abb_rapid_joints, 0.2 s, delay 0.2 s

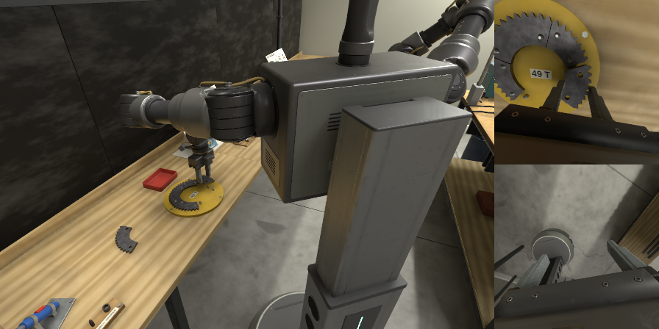R joints -40 130 15 133 -47 3 153, 368 -410 229, 0 0 -100, 0 -100 0, 110. L joints 77 41 -103 94 -70 -11 5, 498 318 55, 0 0 -100, 68 -73 0, 45. Torso joints 814. Base. Camera -453 357 712, 82 -20 -54, -25 -97 -3
T_ROB_R: MoveAbsJ [-40.2,130.3,14.9,132.5,-46.8,2.6,153.3], vmax, fine, tool0;
T_ROB_R: g_MoveTo 110.0;
T_ROB_L: MoveAbsJ [77.2,41.5,-102.6,94.3,-69.8,-11.0,5.1], vmax, fine, tool0;
T_ROB_L: g_MoveTo 44.7;
Set_torso [814.0];
Set_base [0.0,0.0,0.0];

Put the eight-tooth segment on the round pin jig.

T_ROB_L: MoveAbsJ [76.7,41.1,-102.8,93.7,-69.3,-11.3,4.6], vmax, fine, tool0;
T_ROB_L: g_MoveTo 34.8;
Set_base [0.1,0.0,0.0];
